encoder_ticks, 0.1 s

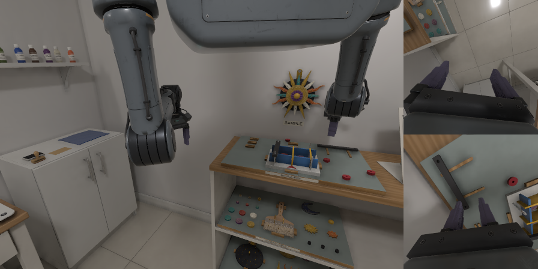R joints 18 14 38 71 -15 -94 -70, 453 -560 120, -1 0 -100, -72 70 1, 36. L joints -11 -4 -2 115 -16 -105 46, 359 200 148, 0 0 -100, -50 87 0, 94. Torso joints 615. Base. Camera -407 141 456, 94 -6 -33, -8 -100 -4
2256,2204,2480,2856,1875,977,1247,36,1920,2005,2030,3357,1870,858,2571,94,615,0,0,2048

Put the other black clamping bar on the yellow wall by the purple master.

2306,2277,2490,2727,1811,1028,1151,36,1921,2006,2030,3357,1870,858,2571,94,615,0,0,2048
